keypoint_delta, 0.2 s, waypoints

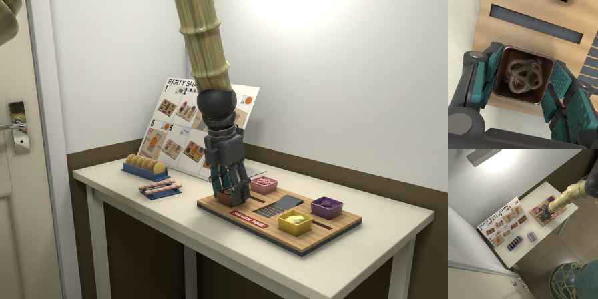R 17 371 934, 14 98 14, 67 1 -75, 55. Base. Camera 417, 0 27 96, 100 0 0

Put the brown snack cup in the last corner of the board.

R500499500486501515514501484 B500500500
